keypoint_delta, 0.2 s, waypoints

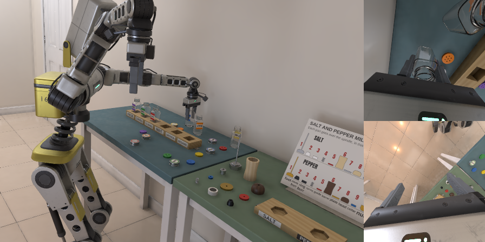R -111 203 905, 0 100 0, 0 0 100, 110. L 106 579 1832, 0 100 0, -67 0 -74, 46. Base. Camera 644, 3 32 95, 100 -10 0

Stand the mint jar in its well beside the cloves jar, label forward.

R499500499 L484478486505500507492501492 B500500500
